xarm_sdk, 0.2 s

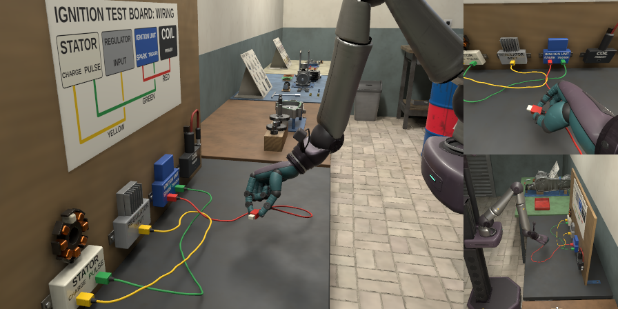R 520 80 77, 18 56 -81, 95 -31 -1, 4, tips 16 34 123, 16 60 124, 7 45 63, -10 42 56, -22 41 51. Base. Camera 384 954 515, 21 -92 -32, -98 -22 0
arm.set_servo_cartesian([520.1, 79.6, 77.2, -179.6, -36.2, 71.8])
arm.set_gripper_position(34)
arm.move_thumb(15.7, 33.6, 123.0)
arm.move_index(15.7, 60.1, 124.3)
arm.move_middle(6.5, 44.6, 62.6)
arm.move_ring(-9.6, 42.1, 56.4)
arm.move_little(-21.6, 41.2, 51.1)
base.move(0.0, 0.0, 0.0)

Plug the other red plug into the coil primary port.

arm.set_servo_cartesian([558.4, 14.6, 80.0, -179.6, -36.1, 55.3])
arm.set_gripper_position(0)
arm.move_thumb(16.7, 47.3, 118.2)
arm.move_index(17.8, 45.5, 119.1)
arm.move_middle(6.5, 44.1, 62.8)
arm.move_ring(-9.8, 41.9, 56.6)
arm.move_little(-21.0, 40.5, 51.7)
base.move(0.1, 0.0, 0.0)
